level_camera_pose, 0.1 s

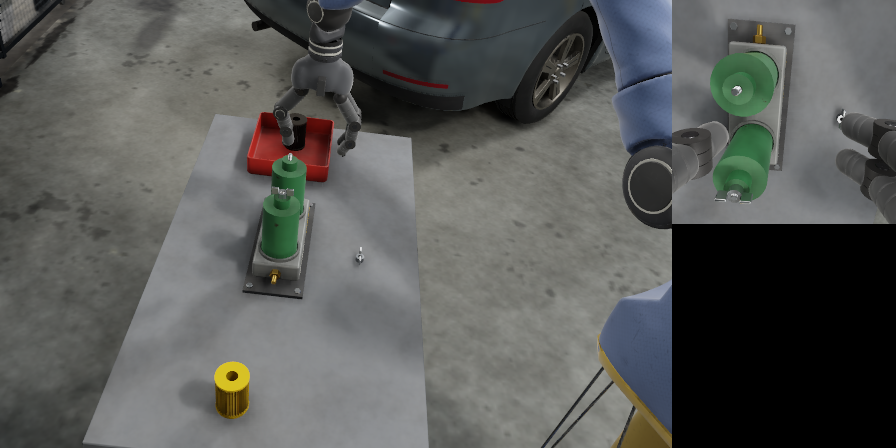R 31 671 1030, 0 100 0, 100 0 -4, 84, tips 0 -54 177, 15 52 178, -15 52 178. Base. Camera 928, 7 65 76, 99 -10 0
R508668508500600500600500496084t500500500i500500500m500500500 B500500500

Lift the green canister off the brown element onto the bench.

R498667513499600500600501496084t500501500
